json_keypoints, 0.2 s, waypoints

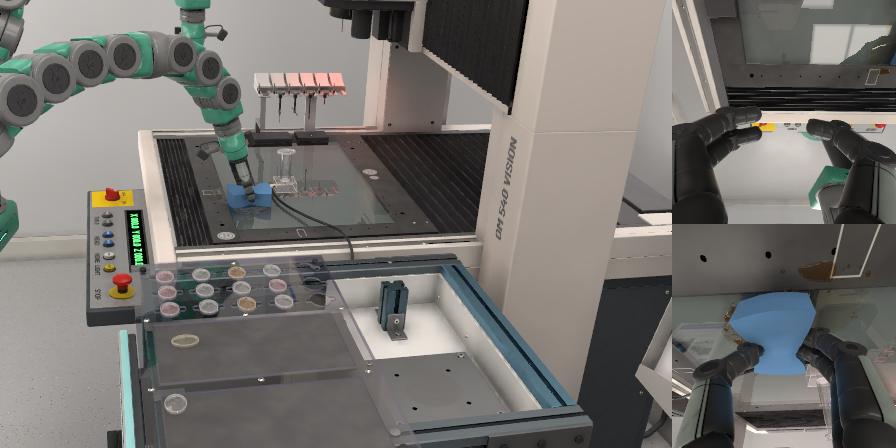R 651 326 2, 30 8 -95, -25 97 0, 29, tips 0 -26 146, 12 20 147, -12 19 147. L 490 578 172, 0 0 -100, 20 -98 0, 44, tips 0 31 130, 12 -30 131, -12 -30 131. Camera 787 -1480 754, 3 91 -41, 100 -1 7
{"right": {"points": [614.4, 315.9, 115.7, 656.6, 301.9, 1.5, 644.4, 349.2, 1.7], "thumb": [0.0, -26.4, 145.8], "index": [11.5, 19.7, 147.3], "middle": [-11.5, 19.4, 147.1]}, "left": {"points": [489.3, 577.8, 292.0, 496.0, 546.6, 172.0, 483.1, 609.3, 172.1], "thumb": [0.0, 31.3, 129.9], "index": [11.5, -29.7, 130.9], "middle": [-11.5, -30.2, 130.8]}}

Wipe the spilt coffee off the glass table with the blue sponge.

{"right": {"points": [619.4, 299.5, 115.3, 659.4, 292.2, 1.2, 651.0, 324.6, 1.1], "thumb": [0.0, -15.3, 142.8], "index": [11.5, 10.2, 144.3], "middle": [-11.5, 9.9, 144.1]}, "left": {"points": [489.0, 578.0, 291.9, 495.7, 546.9, 171.8, 482.8, 609.5, 172.0], "thumb": [0.0, 31.8, 130.2]}}
